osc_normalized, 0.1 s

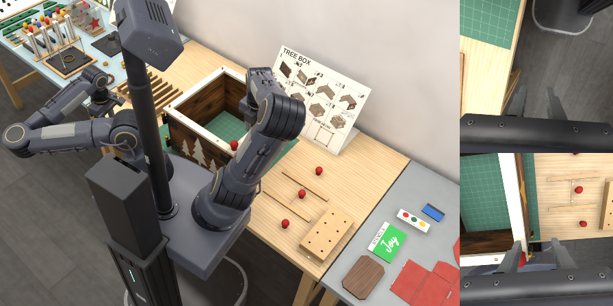R 310 -122 305, 0 0 -100, -12 -99 0, 49. L 151 426 163, 0 0 -100, -100 -8 0, 30. Base. Camera -523 -569 1313, 54 35 -77, 56 -83 1

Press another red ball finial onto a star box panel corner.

[0.098, -0.092, -0.087, 0.000, 0.000, 0.000, 0.12, 0.000, 0.000, 0.000, 0.000, 0.000, 0.000, 0.46, 0.000, 0.000, 0.000]
